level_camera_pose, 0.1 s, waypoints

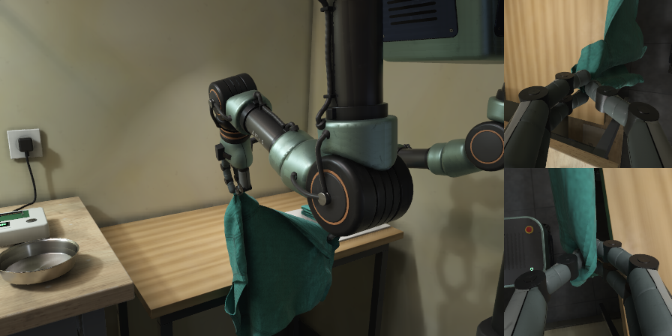R 209 421 982, -51 84 -18, -45 -8 89, 0, tips 0 -8 146, 12 5 147, -12 6 148. L -28 251 833, 2 87 50, 46 44 -77, 0, tips 0 6 146, 12 -5 148, -12 -6 147. Base. Camera 520, 0 24 97, 100 -1 0
R552605496449584482455492589000t500500500i500500500m500500500 L493563458502587550546544423000t500500500i500500500m500500500 B500500500

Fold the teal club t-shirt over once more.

R557604498458589485451491587000t500531480i500477487m500473486 L492568458500589545548540422000t500484492i500515493m500512494
